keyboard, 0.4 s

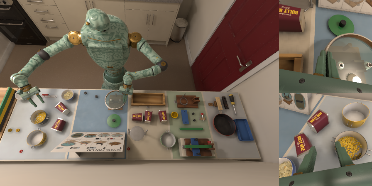R -711 987 349, 42 67 -61, -82 0 -57, 44. L -70 1057 412, -15 71 -68, -98 -2 19, 3. Base. Camera 1139, 5 91 42, 100 -5 0

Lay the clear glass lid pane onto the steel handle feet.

L> f6 x2
